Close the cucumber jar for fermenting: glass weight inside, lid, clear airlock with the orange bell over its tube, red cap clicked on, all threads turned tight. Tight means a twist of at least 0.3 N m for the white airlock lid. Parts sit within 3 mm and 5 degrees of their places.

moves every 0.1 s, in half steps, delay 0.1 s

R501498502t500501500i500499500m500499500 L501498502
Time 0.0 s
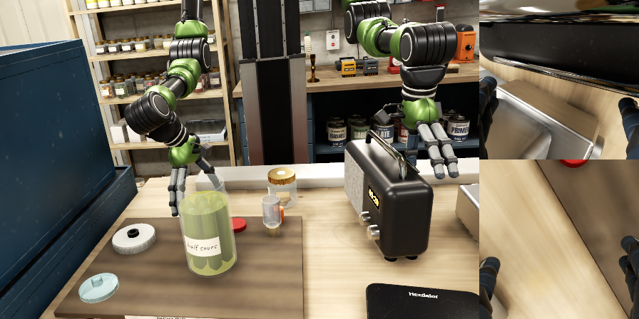C522 R467605449516597483443495418126t500425646i512574647m488574647e464533528 L583584412500588452500548588126t500575645i512426647m488426647e583521511

R499494496498504501500t500509500i500491500m500491500 L505494511493498498500
R498486488495512504500t500512500i500488500m500488500 L513488527482494495500
R495478478493522504500t500511499i500489499m500489499 L519474549471490494500
R496470474490530507500t500510499i500490499m500490499 L523454568464484492500
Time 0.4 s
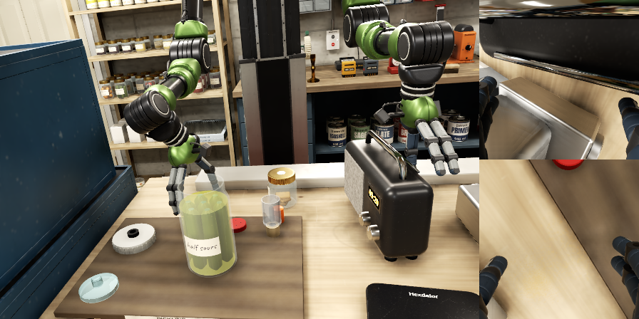C522 R467604448514597482441494420111t500435646i512563647m488563647e464533528 L584583414502585448499552585126t500575645i512426647m488426647e583523513

R494464473489534505500t500511500i500489500m500489500 L524428578461478495500
R494462475489538504500t500512500i500488500m500488500 L520410584460472500500
R491460478488538502500t500512500i500488500m500488500 L514400579463468507500
R488460481487538500500t500512500i500488500m500488500 L508396573467466514500
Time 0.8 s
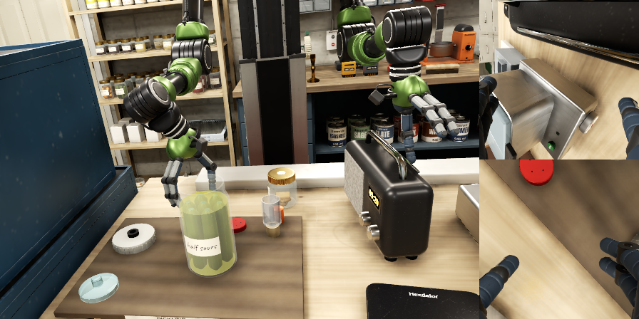C522 R466599443508596474427488433084t500449645i512550647m488550647e464534530 L587572425511573432491569572126t500575645i512426647m488426647e583536533

R484458488489538497500t500512500i500488500m500488500 L502402562473464521500
R482458497490538495500t500512500i500488500m500488500 L498410553479462525500
R476456505489538493500t500504500i500498500m500498500 L493422544486462529500
R471456515489538491500t500511498i500492499m500492499 L489436539491464532500
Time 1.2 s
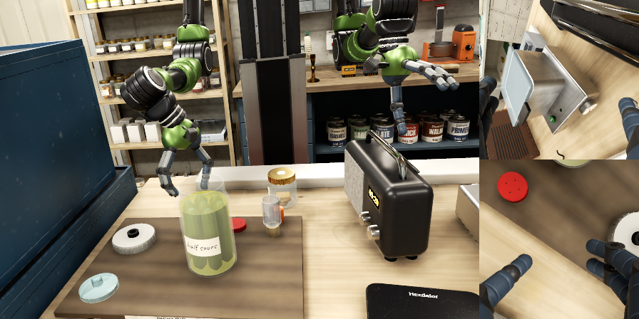C522 R463592441503595467415485450055t500463646i512536647m488536647e464536535 L588557435518564425470576558126t500575645i512426647m488426647e583541545

R465454521489540491500t500504500i500496500m500496500 L488448535496466535500
R460454527491540490500t500504500i500495500m500495500 L485462534500466535500
R455452531493540492500t500510498i500492499m500492499 L485474532503466537500
R453452531496538493500t500523493i500483496m500483496 L483486534507468537500
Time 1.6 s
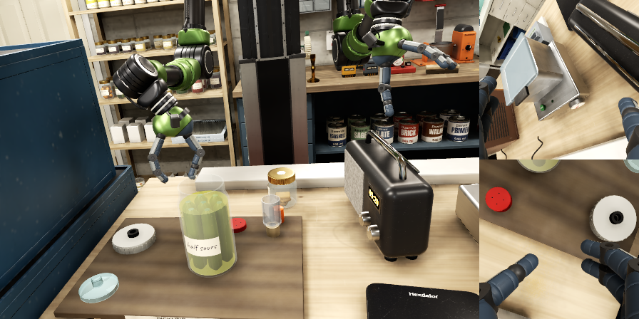C522 R457585444500593462405488470045t500469645i512531646m488531646e464540542 L586548440520566427446570548126t500575645i512426647m488426647e583542548

R453452531496538495500t500498501i500500501m500500501 L482494537510470539500
R454452527499540496500 L481502541512470538500
R456452526499540496500 L483508547514470538500
R458452521501540496500i500504500m500504500 L483514553516470537500
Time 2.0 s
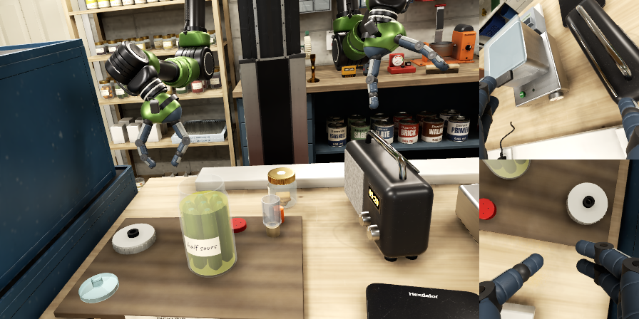C522 R450579448495592461401490489035t500474645i512526646m488526646e463541548 L583548445518572433428556541126t500575645i512426647m488426647e583542549

R464452518501540496500 L483520560518470536500
R467452514501540496500 L481524567518470536500
R470450511501540496500 L479526575520472538500
R474450510500540494500 L479528582520472538500
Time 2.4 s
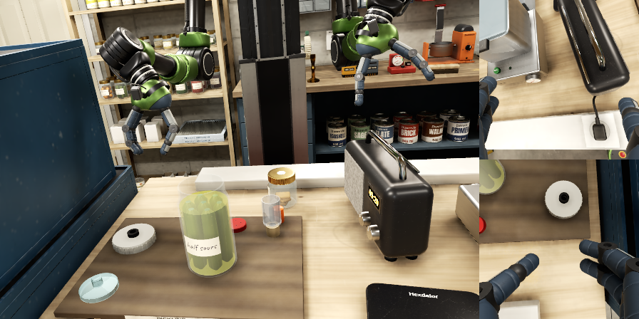C522 R443571451489592464401493513044t500469646i512530646m488530646e463542550 L579551455513582444411534530126t500575645i512426647m488426647e584544554

R478450509500540492500 L479528588519472536500
R481452506500538492500 L476526593521472535500
R483456505500536492500 L478522591520472531500
R489460504498530492500 L478518584518476530500
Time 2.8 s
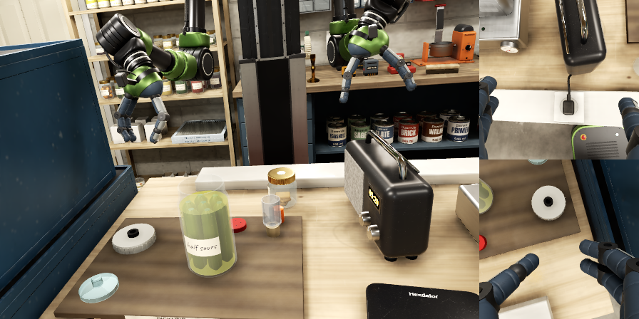C522 R440563452485593467406497534044t500469646i512530646m488530646e463542551 L575556469503589454402513518126t500575645i512426647m488426647e584545565

R492470502498522494500 L483512566513482521500
hold
hold
hold
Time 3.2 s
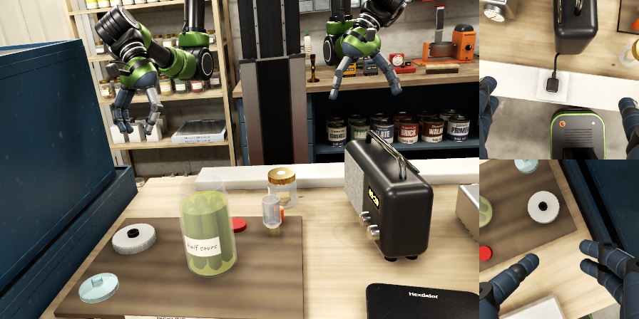C522 R438559452484593468410500544044t500469646i512530646m488530646e462542550 L573558478498592460400501509126t500575645i512426647m488426647e583546575

R501498502 L501500502501500502500
hold
hold
hold
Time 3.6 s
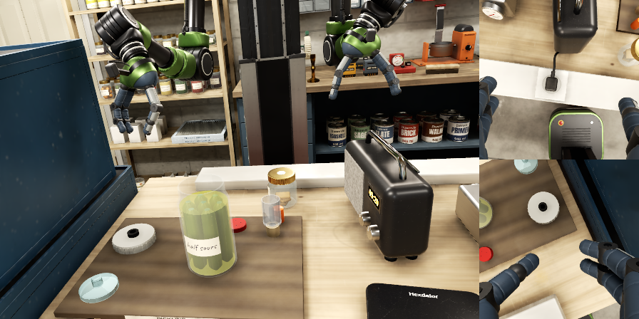C522 R438559452484593468411500545044t500469646i512530646m488530646e462542550 L572558479497592461400500509126t500575645i512426647m488426647e583546576

hold
hold
R501498504 L501498504
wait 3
L501500504
R499498504
R497498505500502500500 B500499502
R495498506 B499499503
